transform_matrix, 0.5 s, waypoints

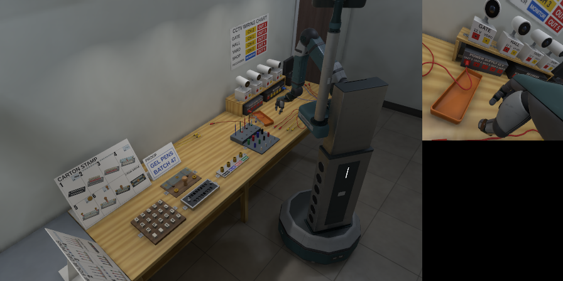R 450 180 91, -2 22 -98, 100 9 0, 20, tips 15 22 124, 15 71 125, 6 43 74. Base. Camera -1305 963 1243, 80 -13 -59, -21 -98 -6
matrix: -0.086 0.996 -0.018 0.450 0.972 0.088 0.218 0.180 0.219 0.001 -0.976 0.091; gripper: 0.020; thumb: 0.015 0.022 0.124; index: 0.015 0.071 0.125; middle: 0.006 0.043 0.074
base: 0.000 0.000 0.000

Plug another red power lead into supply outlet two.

matrix: -0.086 0.996 -0.018 0.450 0.972 0.088 0.218 0.178 0.218 0.001 -0.976 0.091
base: 0.000 0.000 0.176
